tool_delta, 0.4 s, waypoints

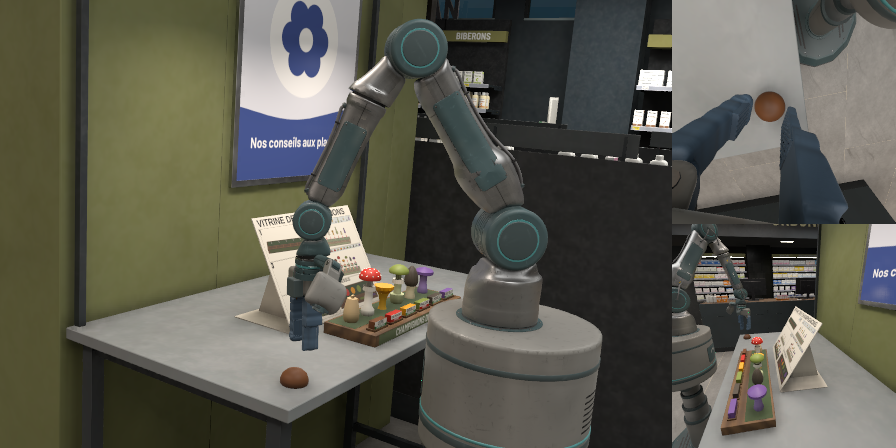R -20 480 1346, 4 100 -4, 47 -5 -88, 40. Base. Camera 569, 1 17 98, 100 -7 0

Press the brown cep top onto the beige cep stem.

R477512532498499504500 B500500500
